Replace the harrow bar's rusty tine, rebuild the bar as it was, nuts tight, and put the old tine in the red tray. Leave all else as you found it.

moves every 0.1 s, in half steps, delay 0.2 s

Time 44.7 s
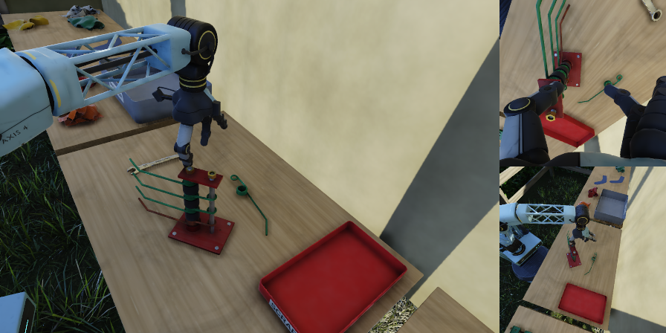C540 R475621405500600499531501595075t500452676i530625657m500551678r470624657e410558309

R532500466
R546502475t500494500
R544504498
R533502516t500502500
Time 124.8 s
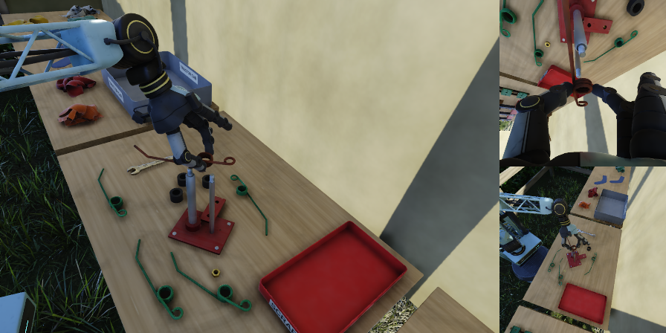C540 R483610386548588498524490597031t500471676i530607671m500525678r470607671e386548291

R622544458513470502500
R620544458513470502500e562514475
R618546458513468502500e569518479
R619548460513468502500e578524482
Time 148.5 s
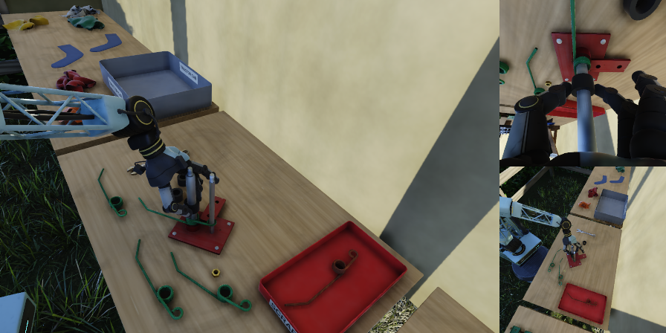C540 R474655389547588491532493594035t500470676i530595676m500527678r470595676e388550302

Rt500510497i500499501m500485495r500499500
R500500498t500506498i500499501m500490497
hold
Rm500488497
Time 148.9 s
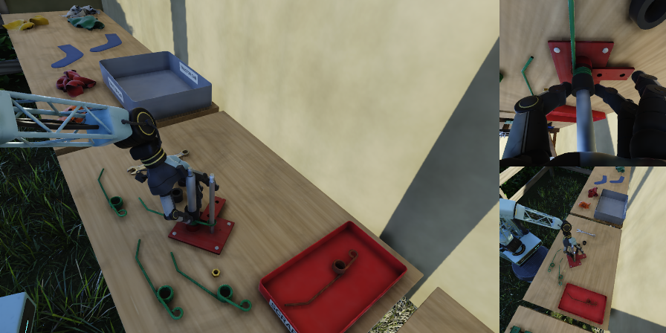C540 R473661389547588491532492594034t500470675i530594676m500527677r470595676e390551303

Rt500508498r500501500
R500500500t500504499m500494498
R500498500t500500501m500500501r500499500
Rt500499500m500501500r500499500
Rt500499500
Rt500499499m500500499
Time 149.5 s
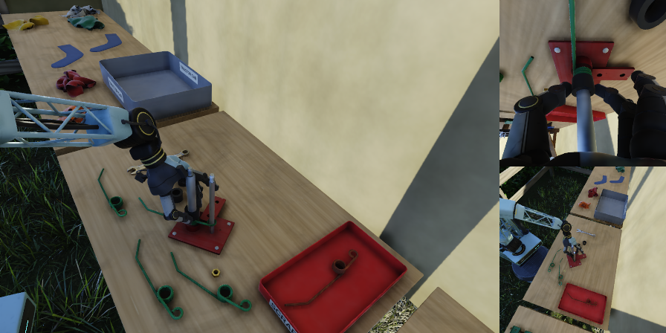C540 R473661389547588491532492594038t500469676i530594677m500529678r470593677e390551303

Rt500499500m500501500
Rt500495500i500502499m500505500r500502499
Rt500491500i500516491m500509500r500515493
R488494502t500488500i500520489m500511500r500517491
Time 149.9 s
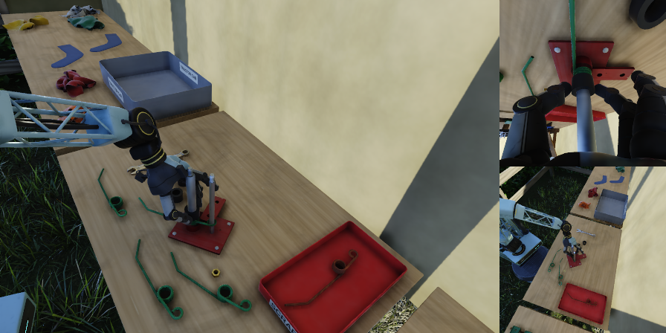C540 R473661389547588491532492594040t500467676i530594677m500530678r470593677e390551303

R465486506500502500500t500487500i500520488m500512500r500520488
R438480515500504500500i500517488m500509500r500516489
R415480523498508500500i500512491r500514490
R400484530498514498500i500508493r500509493
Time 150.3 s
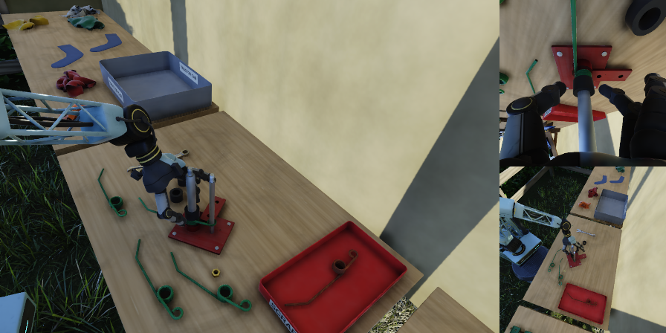C540 R471660389547588491533492594060t500457676i530612667m500541678r470609669e389550303

R389488536498522498500r500505496
R385492541498524498500i500502498r500502498
R384494543498526498500
R383494541498526498500e514512544
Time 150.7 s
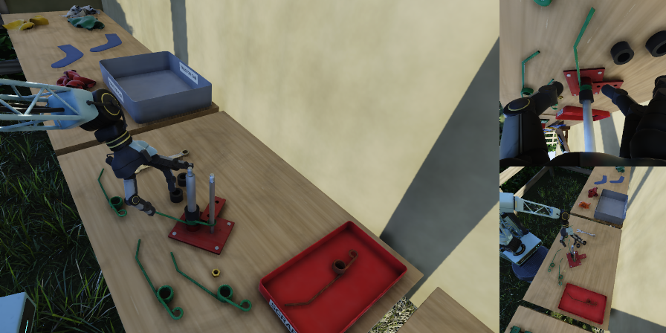C540 R448656396547587484544492590071t500452676i530623658m500546678r470623659e384550304

R382492542498526498500r500503497e527516548
R389494540498524498500e536522550
R395494537498522498500e544526555
R414504530498520500500e544528553
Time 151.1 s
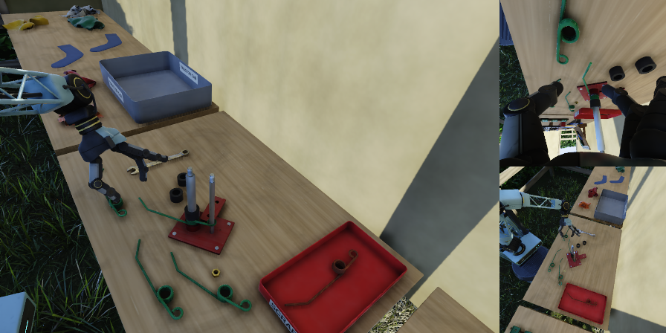C540 R427654404546586476557492582071t500452676i530625657m500546678r470622659e386552313

R442520519498516500500e537524546
R471536507498510500500e529520535
R494542499e522514520
R503534495
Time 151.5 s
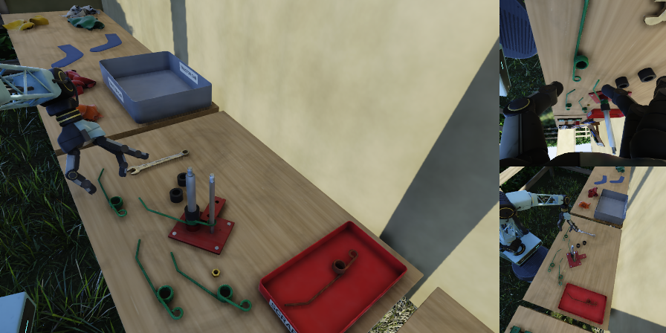C540 R408656410543585469569492572071t500452676i530625657m500546678r470622659e394557323

R504518497
hold
hold
R506518497t500502500m500498500r500502498
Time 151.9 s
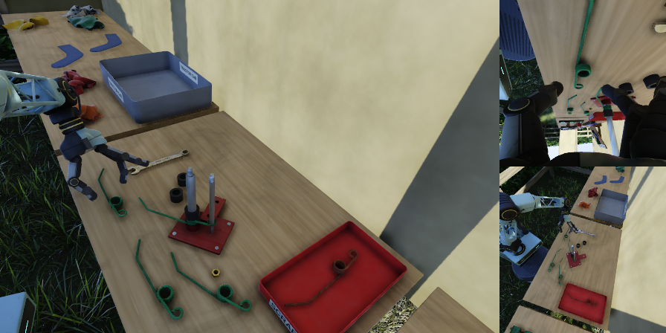C540 R408662409543585468569492572071t500452676i530625657m500546678r470622659e397559326

R511534494t500505500m500495500
R513544494502502502500t500509500m500491500
R511540494t500506500m500495500
R511538494t500506499i500498502m500491498r500502498
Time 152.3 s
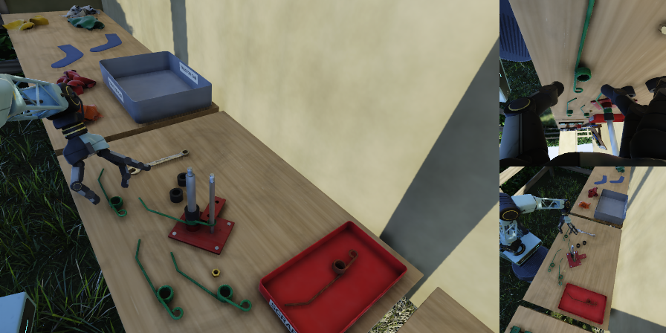C540 R409666409542585468569492572067t500454676i530625657m500543678r470622660e397559327

R509532496t500501500i500501500m500499500r500503497
R506518497t500503500m500497500
Rt500504500i500499500m500495500
Rt500513498i500496504m500481496r500501499
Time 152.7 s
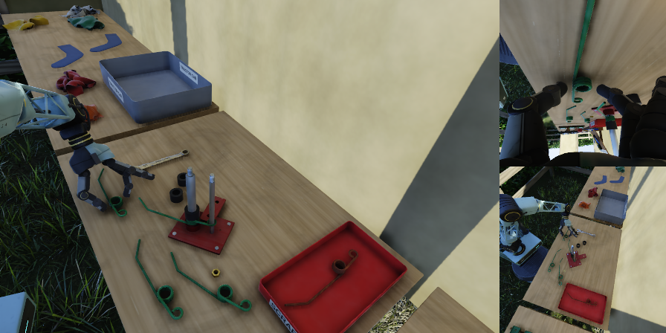C540 R411674408542585469570492571054t500459675i530625657m500537677r470621661e400561328

Rt500521495i500493506m500469490r500497503
Rt500499500i500503497m500502501r500504496
Rt500500501m500501502
Rt500509498i500501499m500488497r500503498
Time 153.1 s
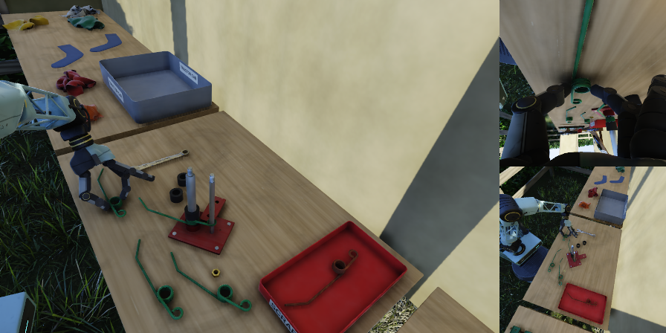C540 R412674408542585469570492571033t500468674i530619662m500524675r470618663e400561328

Rt500520495i500493506m500472490r500492506
Rt500523493i500492506m500468487r500492506
Rt500523492i500492506m500468486r500492506
R500496500t500523492i500492506r500492505
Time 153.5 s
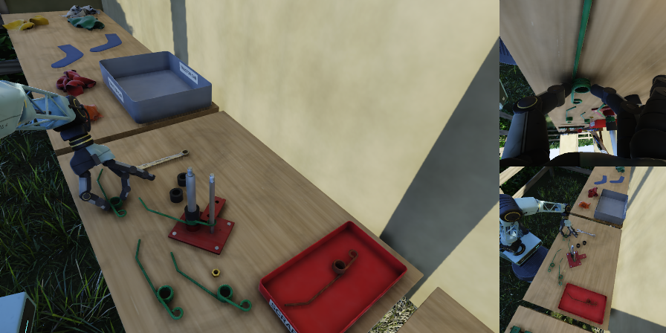C540 R412674408542585469570492571032t500468675i530621660m500524676r470621660e400561328

R500476498i500492505r500492505
R504450497500498500500i500492505r500492505
R517424493500494500500i500493504r500492505e484478458
R535408490500488502500i500492505r500492505e480472443
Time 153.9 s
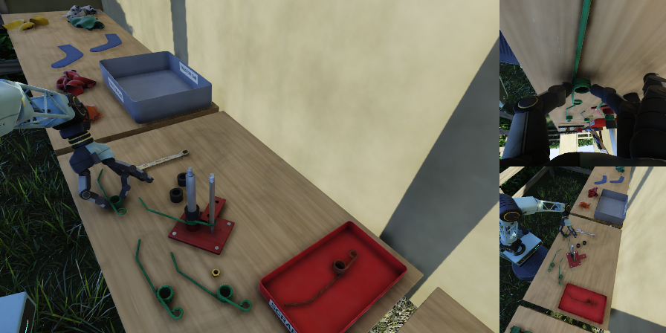C540 R412671408542585469570492571031t500469675i530609669m500524676r470609668e399560327

R552398483502482502500i500492504r500492504e471468428
R563394478502476502500r500491504
R571394477502474502500
R575394476502474502500i500496501r500496502
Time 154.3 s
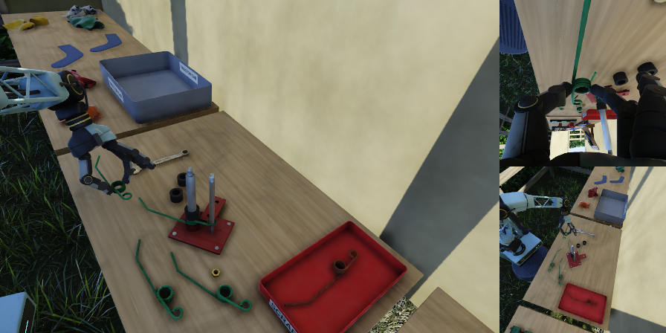C540 R418655406543586473564492577031t500469675i530601674m500524676r470601673e394555316

R579398474502474502500
R584404473502474502500
R592412471502474502500
R598420470502474502500
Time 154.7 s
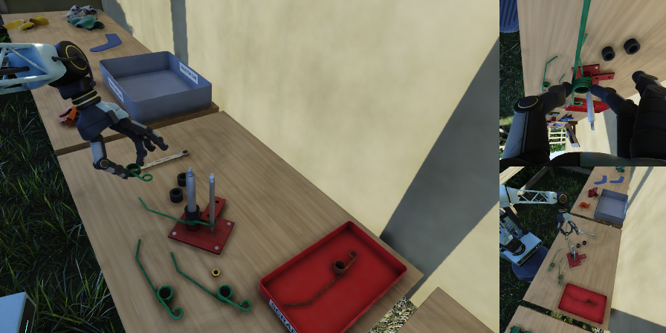C540 R433633401545587483548492587031t500469675i530595676m500524676r470595676e384549301

R606430467500474502500
R609440464500474502500
R604456467502476502500
R590470472502480502500
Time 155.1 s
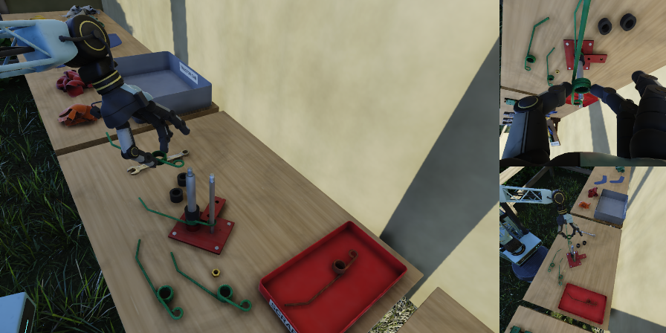C540 R456615394545589494529492595031t500470675i530594676m500524676r470594676e377547294

R564494480500486500500
R537516489500492500500
R513516496
R504506497
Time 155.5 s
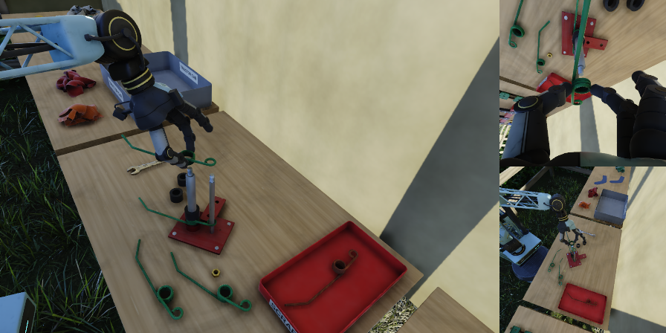C540 R473611389544590500517492598031t500470675i530594676m500524676r470594676e378547292

hold
hold
R496514503498502500500
R495528505498504502500
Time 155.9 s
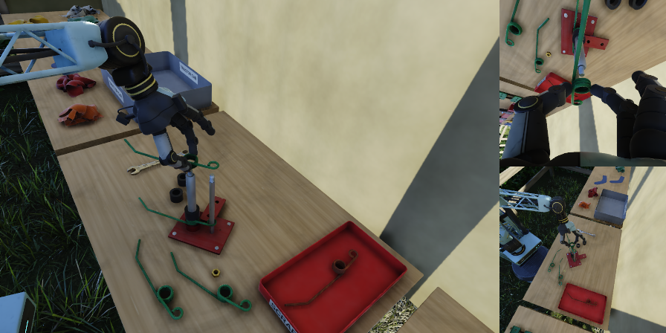C540 R473612388544590501516491598031t500470675i530594676m500524676r470594676e379547292

R497538507498502502500
R498536502
R498536500
R498532498
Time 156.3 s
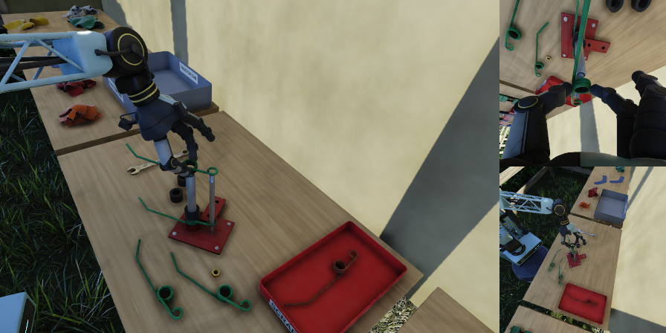C540 R473618389543590499518492598031t500470675i530594676m500524676r470594676e381547292

R500520500
hold
hold
hold
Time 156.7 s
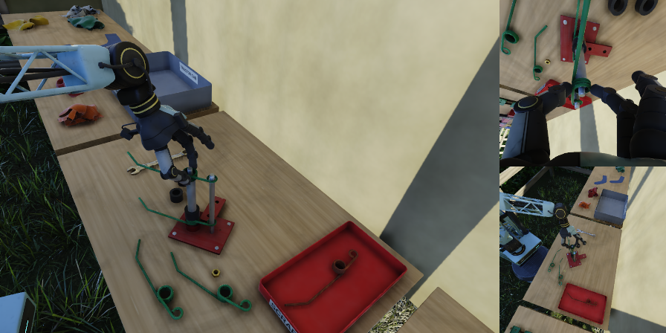C540 R473624389543590499518493598031t500470675i530594676m500524676r470594676e381547293

hold
R500526500
R502556498
R502580500
R502586500
R502590500500500498500
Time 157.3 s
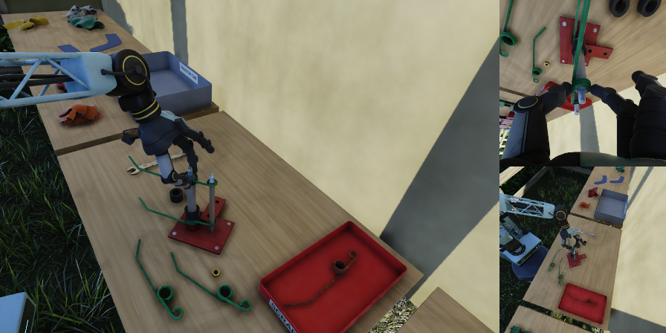C540 R473629389543590499518493598031t500470675i530594676m500524676r470594676e382548293

R500586498
R498568500499500496500e528506507
R496548501499500496500
R496524499
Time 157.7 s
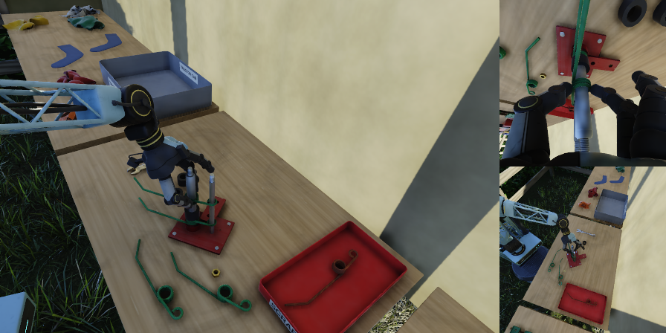C540 R473647389544590499518493598031t500470675i530594676m500524676r470594676e387549295

R498508500
hold
R500502500498500500500
hold
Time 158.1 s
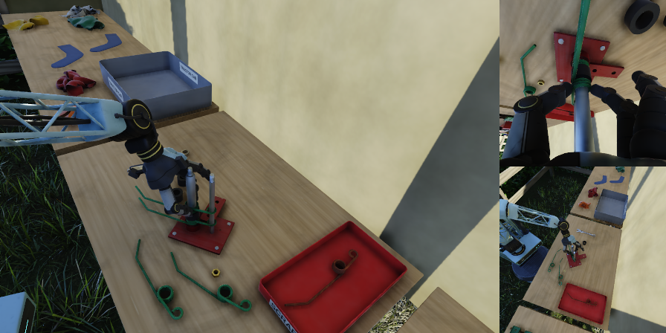C540 R472654389546589498518493598031t500470675i530594676m500524676r470594676e390549296

hold
Rt500517494m500476491
R502500500t500506499m500491498
Rt500499500m500500501
Rm500501500
Rt500499500
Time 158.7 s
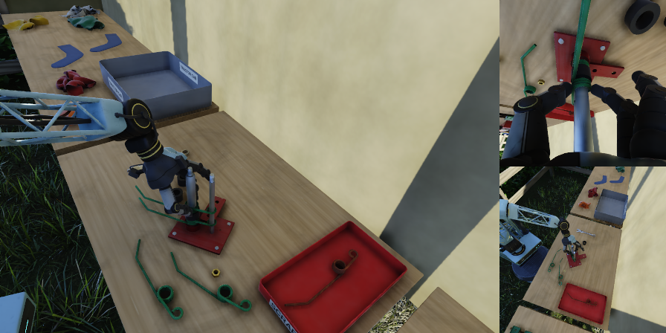C540 R473654389546589498518493598032t500469675i530594676m500524677r470594676e390549296

Rm500500499
Rt500497500i500502499m500502500r500502499
R496498501t500492500i500511495m500509500r500511494
R476490502t500487500i500516491m500516500r500520489
R455482508500506500500t500487501i500521488m500516501r500520488
R444480526500522498500t500488501i500519487m500513501r500515490
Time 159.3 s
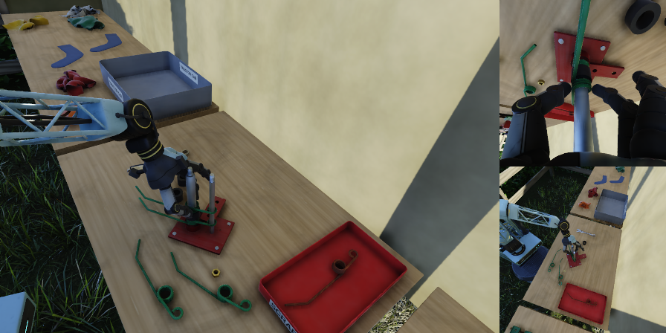C540 R472654389546589498518493598040t500465675i530597675m500528677r470597675e390549296

R448486548500538498500t500493500i500514490r500512491
R461494564500550500500t500497500i500508493r500509493
R472500568500558500500
R481506573498562498500i500502498
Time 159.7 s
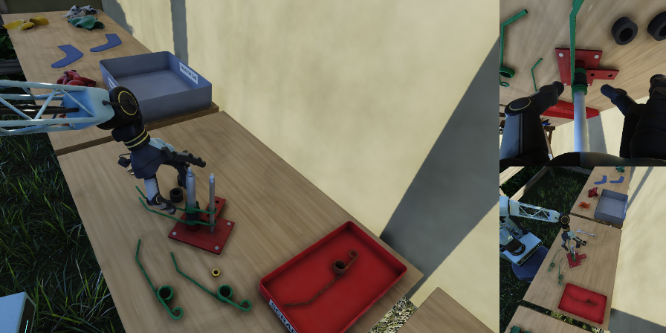C540 R463650394546588491531493595070t500452676i530620661m500545678r470618662e390550299

R479506577498564498500r500502499
R482508579498566498500i500501499
R483510572498562498500
R483512564498554498500
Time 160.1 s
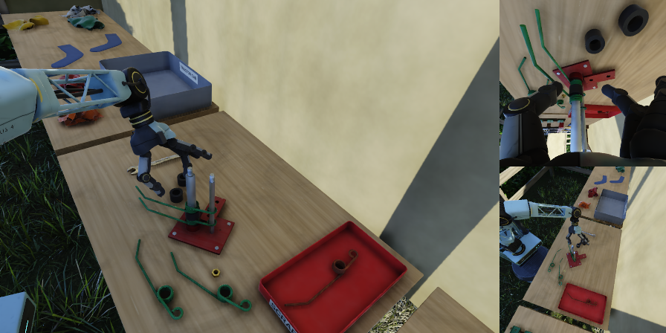C540 R457650409539588472568493573072t500451676i530624657m500546678r470624657e406559319

R489520543498540498500r500501499
R498534521500526498500e524536540
R505544503500512500500e521520516
R507546493500504500500
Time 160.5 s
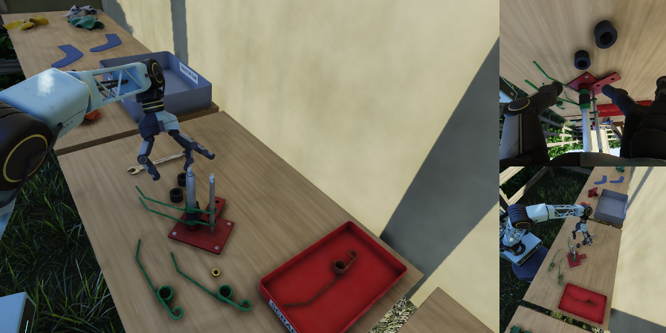C540 R454653421526587458591492542072t500451676i530624657m500546678r470623658e413571338

R505534493
hold
hold
R500498498
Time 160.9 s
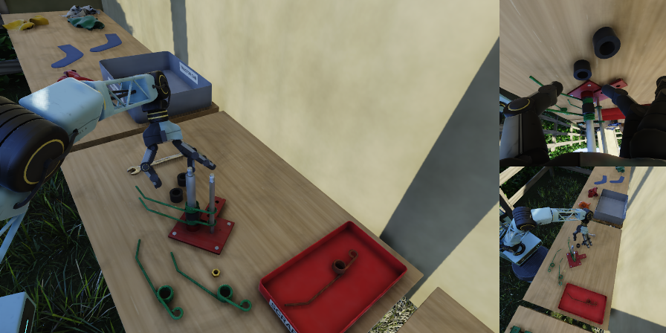C540 R455661421524587457593492536072t500451676i530624657m500546678r470623658e416574341

R500500498t500501500m500499500
R501512496t500504500m500496500
R504530491t500508500m500495500
R508544488502500502500t500505500m500495500
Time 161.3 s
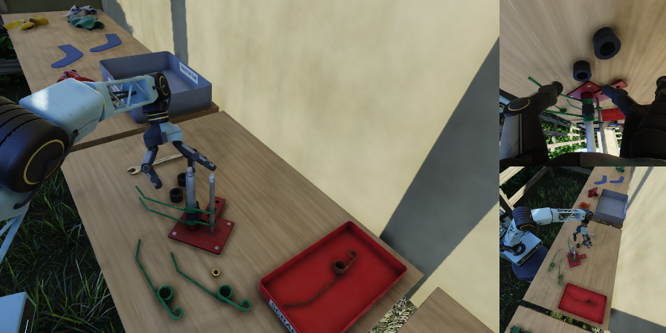C540 R455662421525587457593492536072t500451676i530624657m500546678r470623658e416574340

R506544489t500505500m500495500
R504538489t500505500m500495500
R504534491t500502500i500500501m500497500r500501499
R505524493t500509499i500497503m500488498r500499501
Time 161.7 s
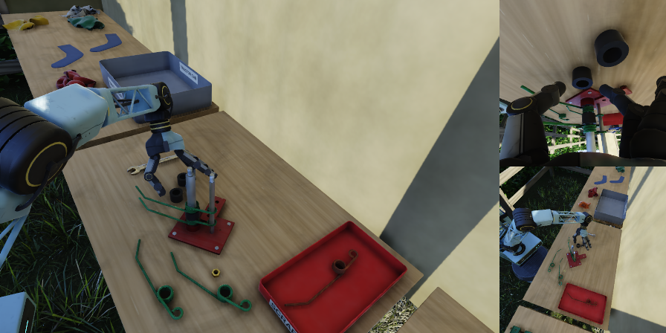C540 R456668419524587457593492536062t500456676i530624657m500542678r470623658e418575340

Rt500502500i500500501m500498500r500501498
Rt500505499i500499501m500493499r500501499
Rt500499500i500501499m500504501r500503497
Rt500500501i500501499m500501500r500504497
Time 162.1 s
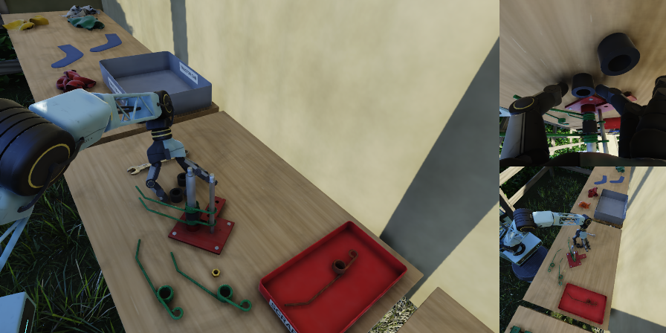C540 R456674418524587458593492536048t500462676i530623658m500533677r470622659e419575340

Rt500503501m500498501
Rt500507500m500496500
Rm500496500
Rm500495500
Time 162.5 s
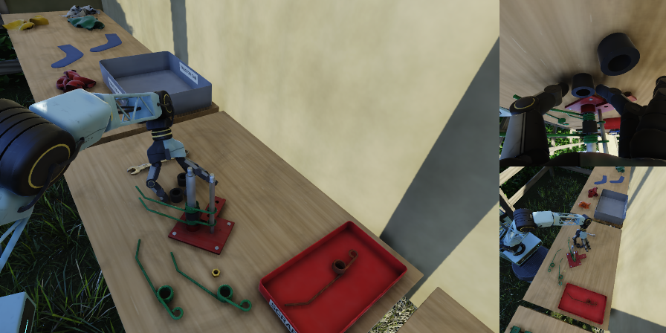C540 R456674418524587458593493536049t500462676i530624657m500534678r470623659e419575340

Rt500505500m500495500
Rt500505500
Rt500502499m500497499
Rt500510497i500495504m500484495r500495504
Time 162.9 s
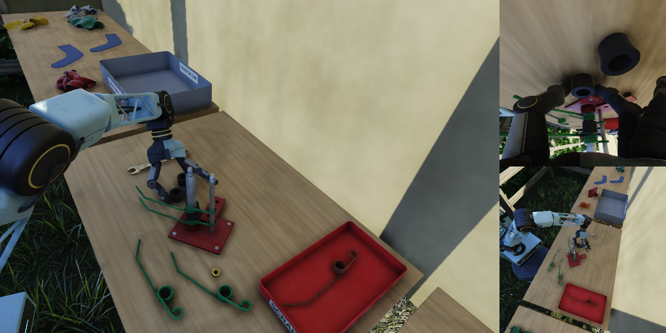C540 R456674418524587458593493536039t500467676i530625657m500529678r470625657e419575340

Rt500518494i500493506m500472489r500493506
Rt500520493i500493506m500470488r500493506
R500482500t500521493i500492506r500492506
R502458500t500520494i500492506m500473490r500492506
R504428491500492500500t500513496i500492506m500481494r500492506e487478474
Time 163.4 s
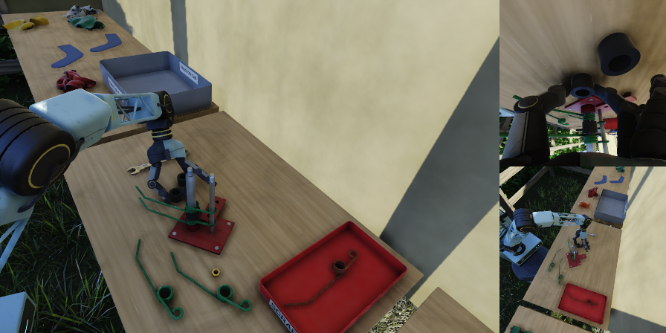C540 R456674418524587458593493536034t500469675i530618662m500526677r470618662e419575340

R509408482500482500500t500508498i500492505m500489497r500492505e482466457
R515392469500470500500i500492505m500488497r500492505e471454438
R519384460500460498500t500509498i500492505m500486496r500492505e460444424
R524382453500454498500i500492505r500492505
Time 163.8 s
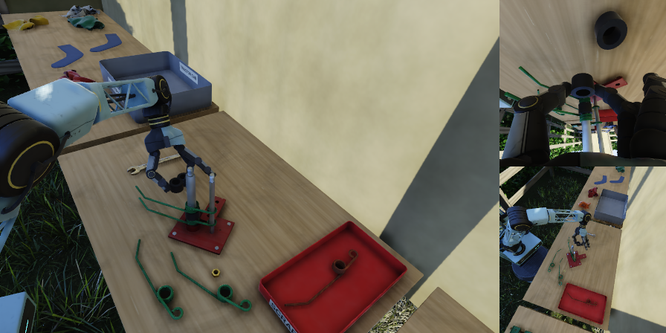C540 R458659415527588460589492544035t500469675i530608669m500527678r470608669e416571335

R526380451500454500500t500511497i500493504m500483494r500493504
R526380451500454500500t500513496m500480493r500496502
R527380448498454498500t500515495m500478492
R529388446498454498500t500517495i500498501m500475491r500499500
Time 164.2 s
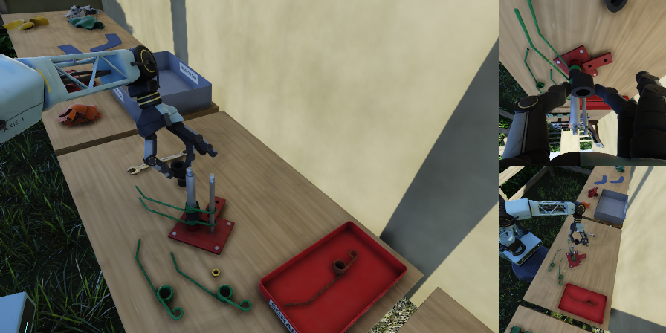C540 R463634406539588471571492570035t500469675i530600675m500527677r470600675e406559318

R532398443500454500500t500518494m500473490r500498500
R530426444500460500500r500498501
R526456451500470498500r500497501
R519496468500482498500t500517495m500474491
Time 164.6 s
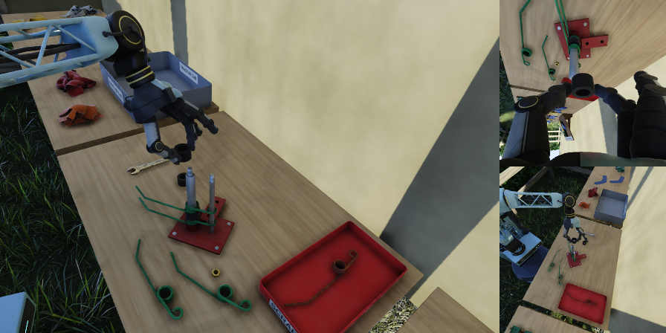C540 R469614397546587483547492588034t500470675i530598675m500527677r470598675e392550302

R513522481500492500500
R506526491500498500500t500514496i500499500m500479493r500499500
R502512498t500508498m500487496r500498501
Rt500507498i500499500m500489497r500499500
